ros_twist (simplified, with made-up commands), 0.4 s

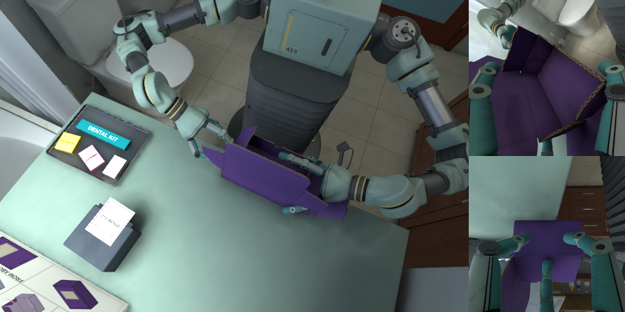R 470 -116 60, 6 83 -55, -84 34 41, 58, tips 0 -39 147, 34 19 147, -28 17 145. L 482 80 79, -3 -89 -46, -85 26 -45, 142, tips 0 91 141, 75 -43 144, -84 -47 139. Base. Camera 770 7 745, -38 -11 -92, -38 93 4

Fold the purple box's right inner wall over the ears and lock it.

right_twist: {linear: {x: 0.000, y: 0.001, z: 0.000}, angular: {x: 0.00, y: 0.00, z: 0.00}}
right_gripper: {position: 0.072}
right_thumb: {thumb_x: 0.000, thumb_y: 0.000, thumb_z: 0.000}
right_index: {index_x: 0.000, index_y: 0.000, index_z: 0.000}
right_middle: {middle_x: -0.011, middle_y: 0.006, middle_z: -0.001}
left_twist: {linear: {x: 0.000, y: 0.000, z: 0.000}, angular: {x: 0.00, y: 0.00, z: 0.00}}
left_gripper: {position: 0.142}
left_thumb: {thumb_x: 0.000, thumb_y: 0.000, thumb_z: 0.000}
left_index: {index_x: 0.000, index_y: 0.000, index_z: 0.000}
left_middle: {middle_x: 0.000, middle_y: 0.000, middle_z: 0.000}
cmd_vel: {linear: {x: 0.000, y: 0.000}, angular: {z: 0.000}}
